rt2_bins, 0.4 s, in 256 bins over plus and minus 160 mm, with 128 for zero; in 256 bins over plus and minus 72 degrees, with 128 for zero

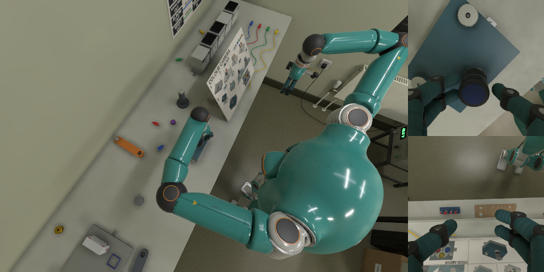R 300 -355 241, -1 0 -100, -25 97 1, 49, tips 0 -34 145, 12 33 147, -12 32 147. L 470 83 119, 0 1 -100, -65 -76 -1, 42, tips 0 30 146, 12 -29 147, -12 -29 147. Base. Camera 250 337 969, 24 -31 -92, -77 -64 2

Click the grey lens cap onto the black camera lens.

0 128 128 128 128 128 128 154 128 128 128 128 128 128 128 128 128 129 128 130 128 128 128 170 128 128 128 128 128 128 128 128 128 128 128 128
